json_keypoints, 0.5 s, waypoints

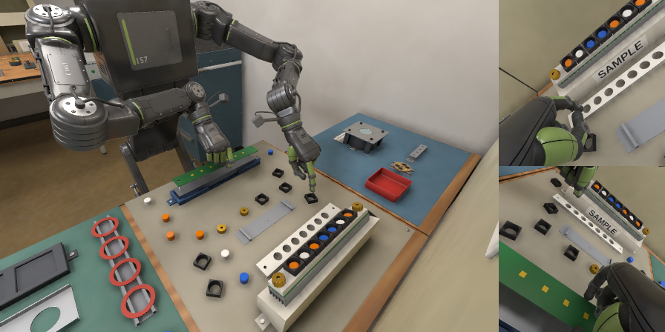R 366 32 71, 0 0 -100, 100 0 0, 22, tips 17 21 107, 17 72 108, 6 44 65, -10 42 58, -22 41 53. L 569 162 84, 0 0 -100, -100 1 0, 0, tips 33 -78 95, 29 -110 121, 5 -40 64, -10 -38 59, -22 -37 54. Base. Camera 870 -289 520, -60 52 -61, 65 76 1
{"right": {"points": [365.7, 31.4, 191.3, 345.3, 31.5, 71.2, 387.2, 31.5, 71.4], "thumb": [16.6, 21.5, 107.0], "index": [16.6, 72.4, 107.7], "middle": [6.0, 44.2, 65.0], "ring": [-9.9, 41.5, 58.1], "little": [-21.6, 40.9, 52.7]}, "left": {"points": [568.9, 161.5, 204.0, 558.8, 162.0, 84.0, 578.8, 161.9, 84.0], "thumb": [32.5, -78.0, 94.6], "index": [28.5, -110.0, 121.2], "middle": [5.2, -40.4, 63.9], "ring": [-10.0, -37.9, 58.5], "little": [-22.2, -37.0, 54.2]}, "base": [0.0, 0.0, 0.000]}

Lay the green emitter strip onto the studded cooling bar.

{"right": {"points": [349.3, 35.5, 183.0, 335.9, 35.3, 63.0, 362.8, 35.3, 63.0], "thumb": [17.1, 30.0, 104.5], "index": [17.8, 63.7, 104.8], "middle": [6.0, 45.0, 63.2], "ring": [-9.7, 42.2, 56.5], "little": [-21.6, 41.9, 51.4]}, "left": {"points": [569.3, 161.4, 204.0, 559.2, 161.9, 84.1, 579.2, 161.8, 84.0], "thumb": [32.7, -78.5, 94.6], "index": [28.6, -110.0, 121.1], "middle": [5.1, -39.7, 63.7], "ring": [-10.1, -38.0, 58.4], "little": [-22.0, -37.1, 54.1]}, "base": [0.1, 0.1, 0.000]}
